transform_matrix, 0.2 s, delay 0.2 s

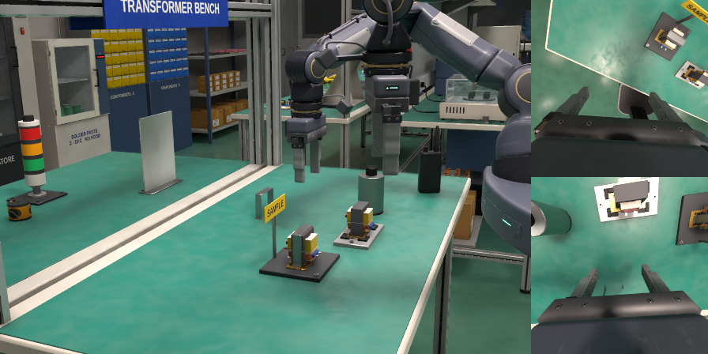R 541 -126 121, -1 0 -100, 39 92 0, 79. L 438 264 238, 0 0 -100, 0 -100 0, 110. Base. Camera 569 1131 429, 5 -97 -24, -100 -4 -2
right matrix: -0.922 0.387 -0.007 0.541 0.387 0.922 0.003 -0.126 0.007 0.000 -1.000 0.121; gripper: 0.079
left matrix: 1.000 0.000 -0.001 0.438 0.000 -1.000 0.000 0.264 -0.001 0.000 -1.000 0.238; gripper: 0.110
base: 0.000 0.000 0.000

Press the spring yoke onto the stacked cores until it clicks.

right matrix: -0.907 0.421 -0.006 0.620 0.421 0.907 -0.004 -0.183 0.004 -0.006 -1.000 0.111
